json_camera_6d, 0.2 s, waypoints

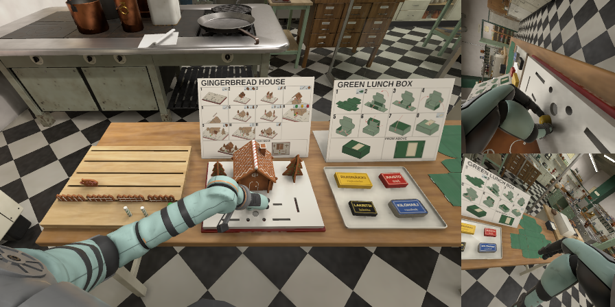R 503 47 239, 1 71 71, 73 -49 48, 81, tips 13 -10 103, 18 89 104, 3 90 105. L 77 160 681, 1 29 96, -100 1 1, 7, tips 13 -25 104, 13 -51 105, 6 -38 53. Base. Camera 1486, -1 -70 -71
{"right": {"position": [0.503, 0.047, 0.239], "rotation": [-0.683, -0.513, 0.520, 0.731, -0.486, 0.479], "gripper": 0.081, "thumb": [0.013, -0.010, 0.103], "index": [0.018, 0.089, 0.104], "middle": [0.003, 0.090, 0.105]}, "left": {"position": [0.077, 0.160, 0.681], "rotation": [0.006, 0.956, -0.294, -1.000, 0.009, 0.010], "gripper": 0.007, "thumb": [0.013, -0.025, 0.104], "index": [0.013, -0.051, 0.105], "middle": [0.006, -0.038, 0.053]}, "base": [0.000, 0.000, 0.000]}

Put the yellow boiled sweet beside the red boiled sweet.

{"right": {"position": [0.503, 0.047, 0.239], "rotation": [-0.683, -0.512, 0.521, 0.731, -0.487, 0.479], "gripper": 0.081, "thumb": [0.013, -0.010, 0.103], "index": [0.018, 0.089, 0.104], "middle": [0.003, 0.090, 0.105]}, "left": {"position": [0.077, 0.160, 0.681], "rotation": [0.006, 0.956, -0.294, -1.000, 0.009, 0.010], "gripper": 0.009, "thumb": [0.013, -0.023, 0.104], "index": [0.013, -0.053, 0.105], "middle": [0.006, -0.038, 0.053]}, "base": [0.000, 0.000, 0.000]}
